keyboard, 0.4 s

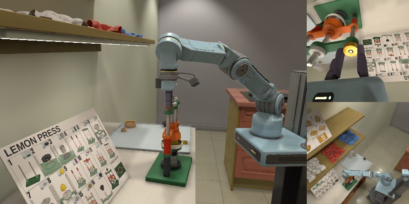R 55 193 825, 1 100 -1, -22 -1 -97, 29. Base. Camera 495, 0 22 98, 100 -1 0

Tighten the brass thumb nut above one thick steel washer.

> a9 w7 i1 e47 l1 x5
